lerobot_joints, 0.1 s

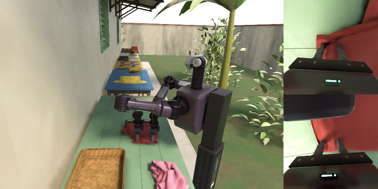R joints 98 -15 -111 98 -66 3 161, 291 130 818, 1 1 -100, 66 -75 0, 43. L joints 104 50 -124 121 -66 -3 19, 378 207 818, -2 -1 -100, 67 -74 0, 43. Torso joints 681. Base. Camera -451 1049 1625, 65 -68 -35, -72 -70 3
{"right_j1.pos": 98.1, "right_j2.pos": -14.8, "right_j3.pos": -110.8, "right_j4.pos": 98.2, "right_j5.pos": -65.8, "right_j6.pos": 3.4, "right_j7.pos": 160.9, "right_grip.pos": 39, "left_j1.pos": 104.1, "left_j2.pos": 50.3, "left_j3.pos": -123.8, "left_j4.pos": 120.9, "left_j5.pos": -65.6, "left_j6.pos": -2.6, "left_j7.pos": 19.0, "left_grip.pos": 40, "t1.pos": 680.9, "forward.pos": 0.0, "left.pos": 0.0, "turn_left.pos": 0.0}

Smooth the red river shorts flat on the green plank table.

{"right_j1.pos": 98.0, "right_j2.pos": -14.8, "right_j3.pos": -111.0, "right_j4.pos": 98.1, "right_j5.pos": -65.9, "right_j6.pos": 3.4, "right_j7.pos": 160.8, "right_grip.pos": 38, "left_j1.pos": 103.9, "left_j2.pos": 50.3, "left_j3.pos": -123.9, "left_j4.pos": 120.7, "left_j5.pos": -65.3, "left_j6.pos": -2.7, "left_j7.pos": 18.8, "left_grip.pos": 40, "t1.pos": 680.4, "forward.pos": 0.0, "left.pos": 0.0, "turn_left.pos": 0.0}
